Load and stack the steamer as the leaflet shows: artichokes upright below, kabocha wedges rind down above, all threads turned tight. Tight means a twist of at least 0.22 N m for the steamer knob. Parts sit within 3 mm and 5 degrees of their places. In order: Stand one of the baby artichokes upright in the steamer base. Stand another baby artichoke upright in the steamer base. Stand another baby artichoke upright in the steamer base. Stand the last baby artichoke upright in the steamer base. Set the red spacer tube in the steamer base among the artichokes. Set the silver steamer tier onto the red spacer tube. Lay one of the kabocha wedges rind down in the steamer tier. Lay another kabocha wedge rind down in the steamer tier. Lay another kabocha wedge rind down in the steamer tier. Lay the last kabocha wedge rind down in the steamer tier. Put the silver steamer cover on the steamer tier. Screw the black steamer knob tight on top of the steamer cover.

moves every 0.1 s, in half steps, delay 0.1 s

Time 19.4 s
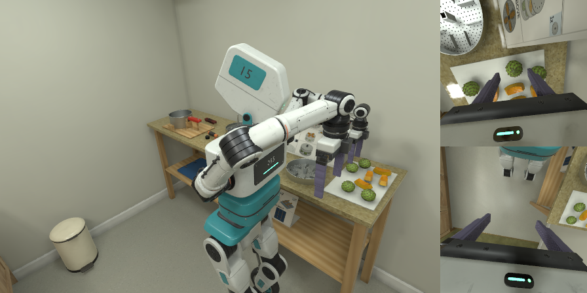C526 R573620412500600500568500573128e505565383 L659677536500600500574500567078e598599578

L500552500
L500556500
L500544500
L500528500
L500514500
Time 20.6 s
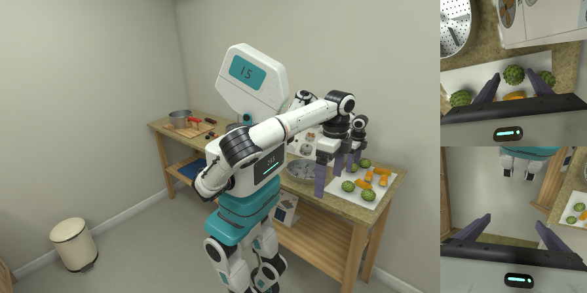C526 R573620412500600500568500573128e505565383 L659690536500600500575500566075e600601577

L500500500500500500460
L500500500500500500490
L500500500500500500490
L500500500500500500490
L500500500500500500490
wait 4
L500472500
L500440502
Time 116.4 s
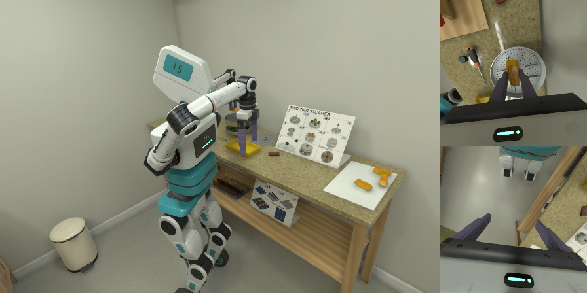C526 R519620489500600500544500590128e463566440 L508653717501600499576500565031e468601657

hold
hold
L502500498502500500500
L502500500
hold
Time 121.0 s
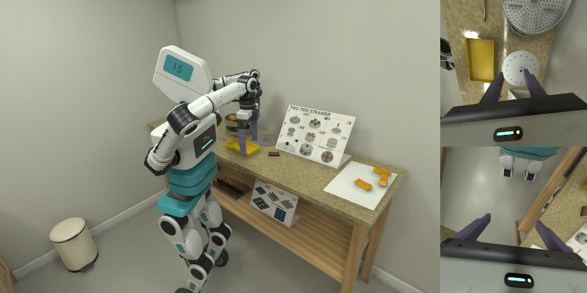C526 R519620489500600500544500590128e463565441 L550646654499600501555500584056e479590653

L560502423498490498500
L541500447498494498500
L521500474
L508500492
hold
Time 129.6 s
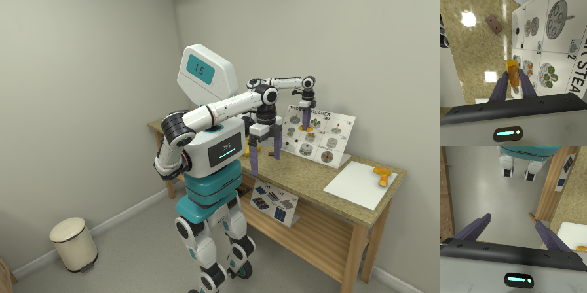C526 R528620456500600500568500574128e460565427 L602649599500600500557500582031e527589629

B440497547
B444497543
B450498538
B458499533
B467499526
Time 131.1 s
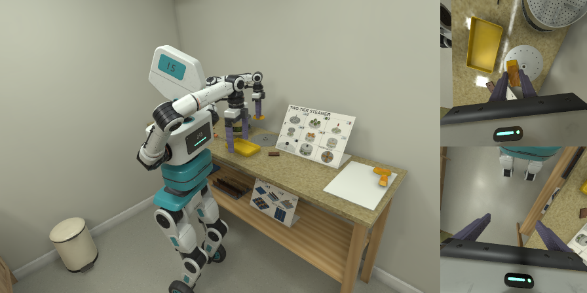C526 R508620495500600500550500587128e449566450 L550649650500600500539500592031e476589661

L479494540500480500500
L470492569500466500500
L464494593500456500500
L464494607500450500500
L467494611502448500500
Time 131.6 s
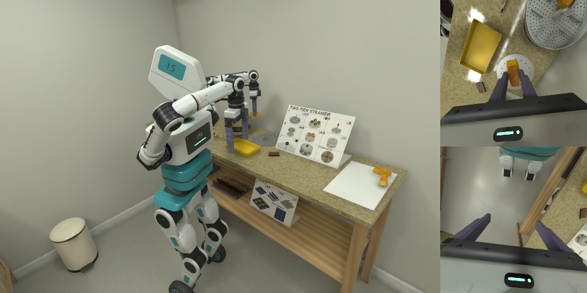C526 R508620495500600500550500587128e449566450 L543647668500600499510500599031e468588661

L467496613502446502500
L465498615502446502500
L467498615502446500500
L467500613502444500500
L468508607502446502500
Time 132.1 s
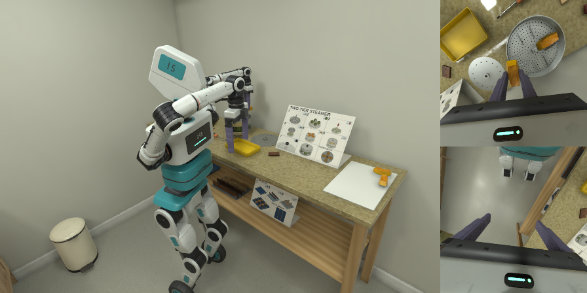C526 R508620495500600500550500587128e449566450 L533646699501600499459501591031e470590662

L472520597502454502500
L482530568504470502500
L491534538504486500500
L496522516502496500500
hold
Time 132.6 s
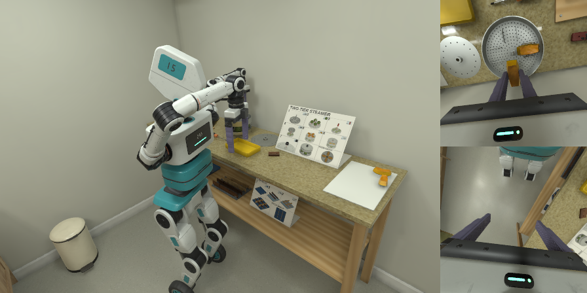C526 R508620495500600500550500587128e449566450 L528653718500600500433500575031e476595664

hold
hold
hold
hold
L502500498
hold
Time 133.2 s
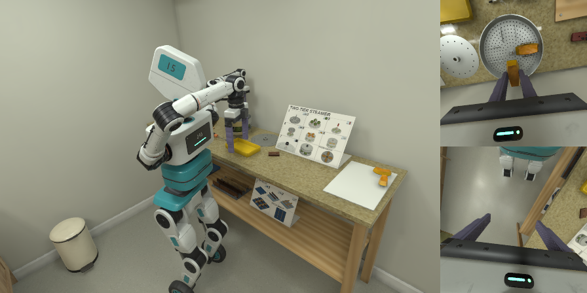C526 R508620495500600500550500587128e449565450 L528653718500600500433500575031e477595664

L502500500
hold
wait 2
L500526500e494502500
L498556500
L498570502
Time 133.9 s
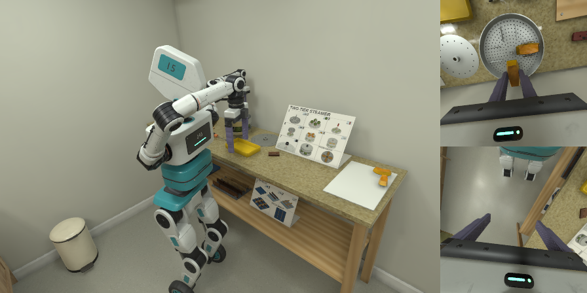C526 R508620494500600500550500587128e449566450 L528657718500600500434500575031e476597664

L500570502
L500554500
L500532498
L500514500
L500502500
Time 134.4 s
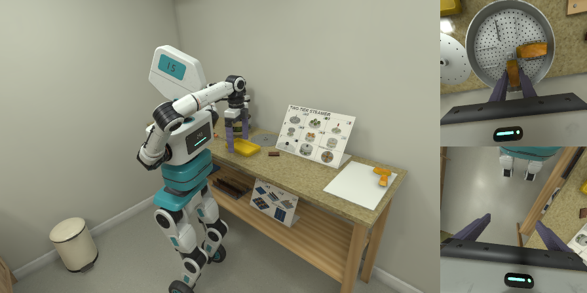C526 R508620495500600500550500587128e449566450 L528672718500600500434500575031e474601666

hold
hold
L500500500500500500521
hold
L500500500
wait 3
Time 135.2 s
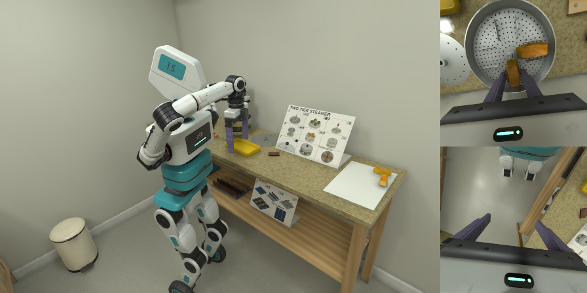C526 R508620495500600500550500587128e449566450 L528672718500600500434500575052e474601666

hold
hold
L500478500
L500452498
L500422490500502500500
L501406476500508500500
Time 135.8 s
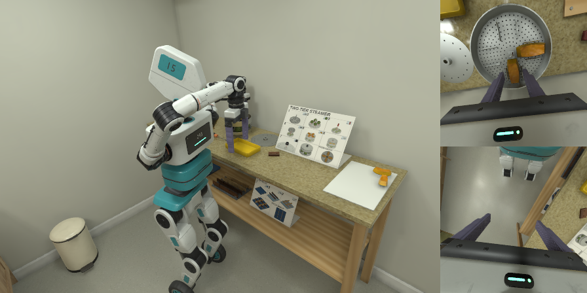C526 R508620495500600500550500587128e449566450 L528662717500600500434500575052e474598665

L503420454500514500500e480454482
L504448430498522500500e466458483
L508476406498530500500
L509498388500534500500
L511510380498536500500
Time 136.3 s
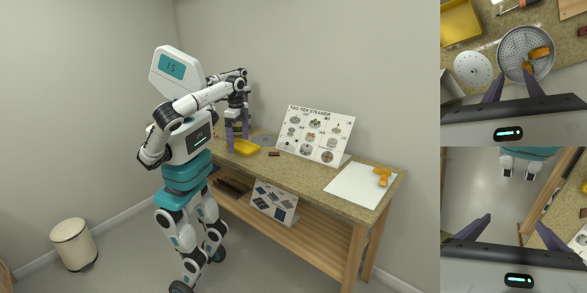C526 R508620495500600500550500587128e449565450 L530649696500600501453499588052e463588660

L509512378498536500500
L511514378498536498500e472520505
L511516380496538498500e486528510
L519520384496540500500
L528524393498538500500
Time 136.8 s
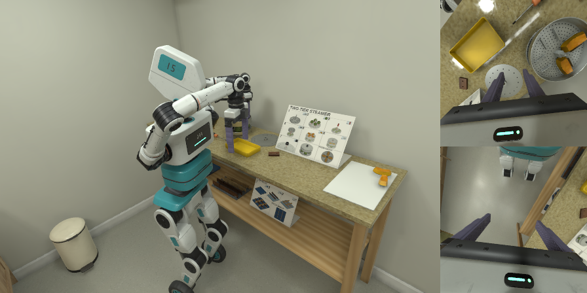C526 R508620495500600500550500587128e449566450 L533653663501600501487499599052e458590661

L530524423498530500500
L531522455496522500500
L520514480
L506504494498504500500
hold
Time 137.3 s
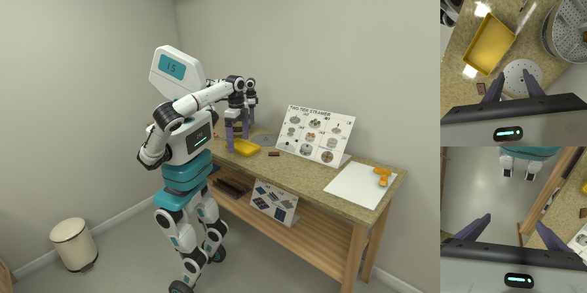C526 R508620495500600500550500587128e449566450 L539658652500600500505500600052e464592662

hold
B501500500
B505500497
B513500491
B523500485
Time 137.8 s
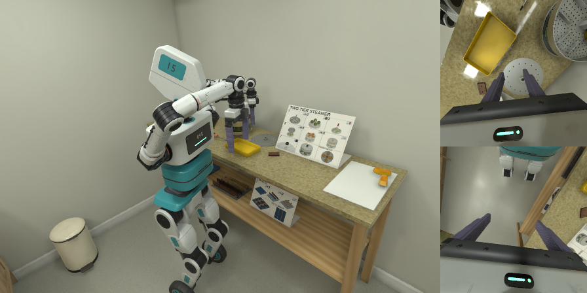C526 R509620493500600500551500586128e450566449 L542658649501600499506501600052e468592661

B533499479
L504500496 B541499474
L504500496 B548499469
B554498465
B559498462
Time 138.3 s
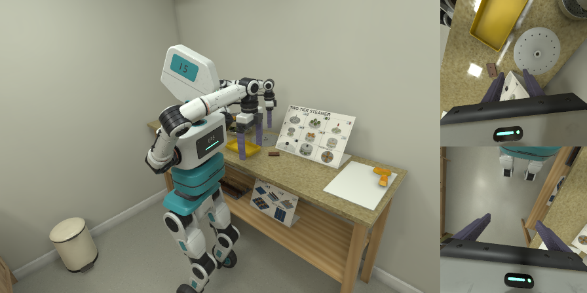C526 R523620471500600500560500580128e459566434 L573658623500600499517501599052e500592643

B563498459
R500500498 B566497458
B567497457
B567497457
B565498457
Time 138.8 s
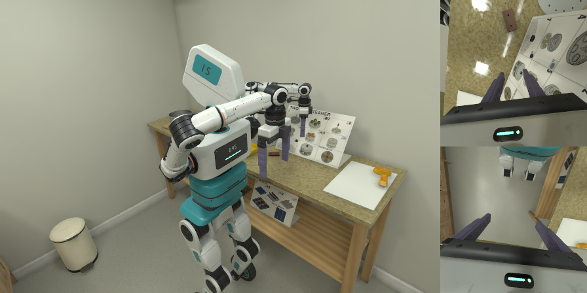C526 R540620436500600500572500569128e471566410 L614658578500600500532500595052e546592609

B562498459
B558498463
B553498466
B546498470
B539499475
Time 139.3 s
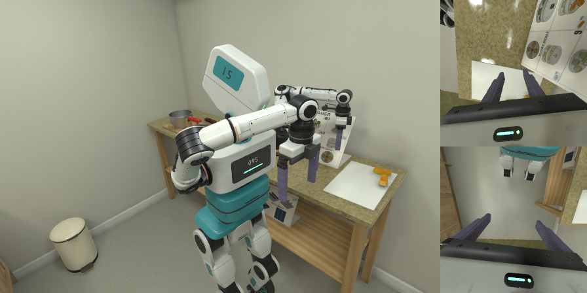C526 R550620404500600500581500558128e477566388 L643658534500600500545500589052e579592575

B530500480
B521500486
L498500504 B512500492
hold
hold
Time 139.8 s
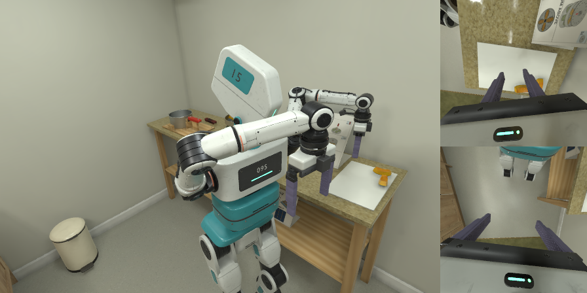C526 R552620393500600500584500554128e479566381 L651658519500600500550500587052e589592562

hold
L500500500
hold
hold
hold
L520510496500506500500
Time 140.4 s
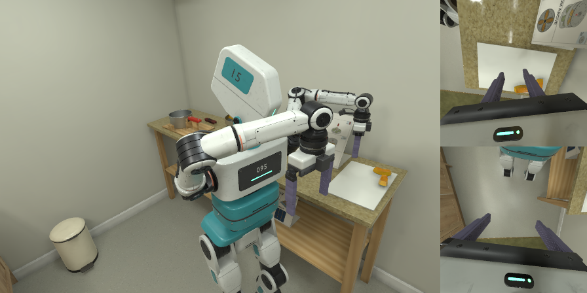C526 R551620393500600500584500554128e478566381 L650658519500600500550500587052e589592563

L544522493500510500500
L572534502500510500500
L594540514500510500500
L607544522500510500500
L611548523502510498500
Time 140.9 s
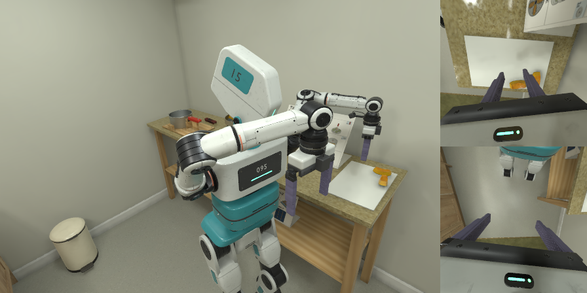C526 R552620393500600500584500554128e478566381 L668666520499600499557501582052e606599557

L609552522502510496500
L598554520502508496500
L570552516502506498500
L540544511
L518524506
